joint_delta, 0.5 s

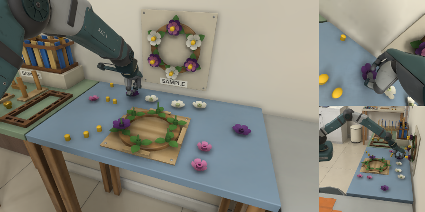R joints 18 45 78 19 7, 732 -204 12, 3 6 -100, 92 -40 0, 3, tips 18 33 107, 19 58 108, 7 44 67. Torso joints 487. Base. Camera -1 -280 407, 85 -4 -52, -4 -100 2

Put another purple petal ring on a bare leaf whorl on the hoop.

R582375631499499497t500503499i501496498m500500498 B500500500
